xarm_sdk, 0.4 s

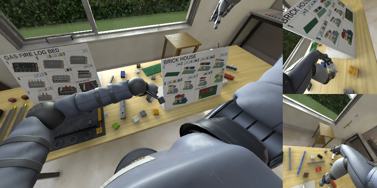R 477 -699 347, 0 0 -100, 69 -72 0, 96, tips 15 -12 123, 21 106 124, 4 106 125, -13 107 122, -28 104 102. L 369 -243 70, 0 0 -100, -42 91 0, 25, tips 15 -27 124, 24 -67 125, 8 -67 125, -10 -42 57, -22 -41 52. Base. Head -29 54. Camera 114 -37 554, 52 -29 -81, -49 -87 0
right.set_servo_cartesian([476.8, -698.5, 346.6, -179.8, -0.1, 43.9])
right.set_gripper_position(850)
right.move_thumb(15.0, -12.0, 123.1)
right.move_index(21.1, 105.7, 124.2)
right.move_middle(4.0, 106.2, 125.3)
right.move_ring(-12.5, 106.7, 121.6)
right.move_little(-28.1, 104.4, 102.2)
left.set_servo_cartesian([369.2, -243.1, 69.7, -180.0, 0.1, -155.3])
left.set_gripper_position(221)
left.move_thumb(15.3, -27.4, 124.0)
left.move_index(23.5, -67.3, 125.1)
left.move_middle(7.7, -67.5, 124.8)
left.move_ring(-10.0, -41.6, 56.8)
left.move_little(-21.6, -40.9, 51.5)
base.move(0.0, 0.0, 0.0)
head.move(-29.2, 53.7)

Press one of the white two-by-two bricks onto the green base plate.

right.set_servo_cartesian([476.7, -698.1, 346.8, -179.8, -0.1, 43.9])
left.set_servo_cartesian([320.8, -194.0, 95.9, -180.2, 0.1, -155.3])
left.set_gripper_position(91)
left.move_thumb(20.4, -69.5, 102.8)
left.move_index(20.5, -42.8, 116.1)
left.move_middle(5.4, -44.8, 114.7)
left.move_ring(-10.0, -42.6, 55.8)
left.move_little(-21.6, -41.9, 50.5)
